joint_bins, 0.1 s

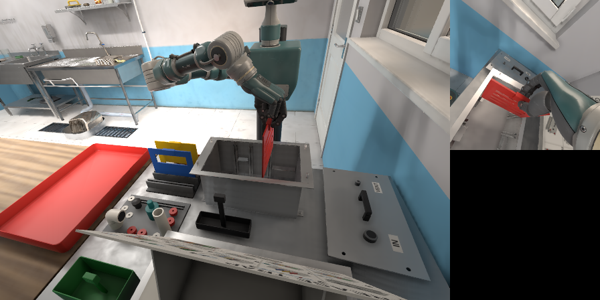R joints 97 37 -76 106 110 -69 -14, 456 37 298, 0 3 -100, 10 100 3, 7, tips 15 35 124, 24 57 126, 7 58 125, -10 42 56, -22 41 51. Torso joints 655. Base. Camera 995 73 587, -77 -26 -58, -26 96 -9

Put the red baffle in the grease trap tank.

129 128 125 127 132 129 121 0 128 128 128 128 128 128 128 128 128 128 128 128 128 128 128 128 128 128 128
